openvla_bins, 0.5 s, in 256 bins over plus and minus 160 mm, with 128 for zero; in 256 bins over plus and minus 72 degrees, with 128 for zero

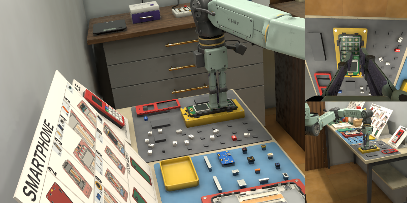R 168 -7 1076, 14 91 39, 13 38 -92, 20. Base. Camera 1259, -14 -91 -39

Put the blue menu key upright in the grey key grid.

122 124 128 126 112 121 33 128 128 128
